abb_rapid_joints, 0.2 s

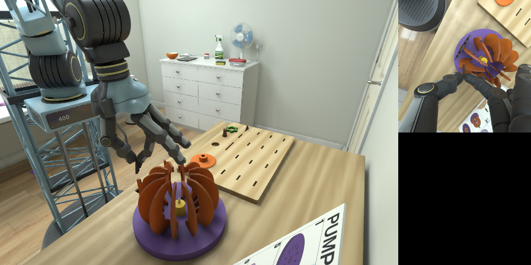R joints 38 22 36 117 -12 43 -34, 627 -55 197, 7 7 -100, 78 62 9, 1, tips 0 -15 176, 30 111 168, 0 9 178, -30 106 171. Torso joints 506. Camera 1031 -283 475, -60 66 -46, 74 67 -1
MoveAbsJ [37.7,21.5,35.8,116.6,-12.0,42.8,-34.3], vmax, fine, tool0;
g_MoveTo 0.7;
Set_thumb [0.0,-14.7,175.9];
Set_index [30.3,111.3,168.0];
Set_middle [0.0,9.3,178.2];
Set_ring [-30.3,105.7,170.5];
Set_torso [506.1];

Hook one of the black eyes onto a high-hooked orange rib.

MoveAbsJ [36.9,23.1,34.5,117.3,-13.6,40.6,-33.6], vmax, fine, tool0;
g_MoveTo 0.0;
Set_thumb [0.0,-10.6,173.8];
Set_index [30.3,114.1,166.4];
Set_middle [0.0,2.6,175.5];
Set_ring [-30.3,105.4,170.7];
